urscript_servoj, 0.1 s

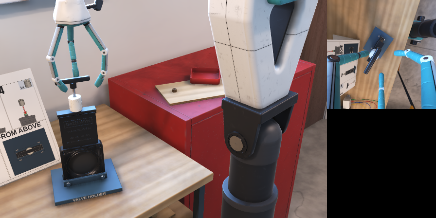R joints 89 5 -85 112 91 -95 -51, 405 162 320, 0 0 -100, -93 38 0, 75, tips 0 -44 199, 38 22 200, -38 22 200. Torso joints 494. Camera -363 602 691, 65 -61 -46, -69 -73 -1
servoj([1.5614, 0.0888, -1.4872, 1.9475, 1.5874, -1.6535, -0.8958])
rq_move(145)
set_thumb([0.000, -0.044, 0.199])
set_index([0.038, 0.022, 0.200])
set_middle([-0.038, 0.022, 0.200])
set_torso([0.494])

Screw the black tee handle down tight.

servoj([1.5607, 0.0938, -1.4856, 1.9752, 1.5906, -1.6549, -0.8730])
